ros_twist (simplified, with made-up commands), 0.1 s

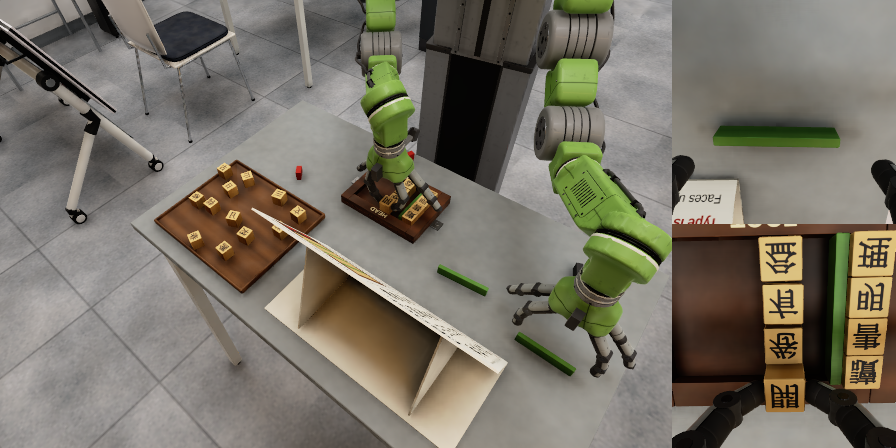R 376 -7 57, -10 2 -99, 15 99 0, 126, tips 18 -101 130, 18 104 128, -18 19 148, -18 -19 148. L 529 390 61, 0 0 -100, 19 98 0, 126, tips 18 99 131, 18 -103 128, -18 -67 146, -18 68 147. Base. Camera 986 284 782, -51 -38 -77, -53 85 -6

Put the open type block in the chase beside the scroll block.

right_twist: {linear: {x: -0.024, y: 0.004, z: -0.002}, angular: {x: 0.00, y: 0.00, z: 0.00}}
right_gripper: {position: 0.126}
right_thumb: {thumb_x: 0.000, thumb_y: 0.000, thumb_z: 0.000}
right_index: {index_x: 0.000, index_y: 0.000, index_z: 0.000}
right_middle: {middle_x: 0.000, middle_y: 0.000, middle_z: 0.000}
right_ring: {ring_x: 0.000, ring_y: 0.000, ring_z: 0.000}
left_twist: {linear: {x: -0.004, y: -0.001, z: 0.003}, angular: {x: 0.00, y: 0.00, z: 0.00}}
left_gripper: {position: 0.126}
left_thumb: {thumb_x: 0.000, thumb_y: 0.000, thumb_z: 0.000}
left_index: {index_x: 0.000, index_y: 0.000, index_z: 0.000}
left_middle: {middle_x: 0.000, middle_y: 0.000, middle_z: 0.000}
left_ring: {ring_x: 0.000, ring_y: 0.000, ring_z: 0.000}
cmd_vel: {linear: {x: 0.000, y: 0.000}, angular: {z: 0.00}}
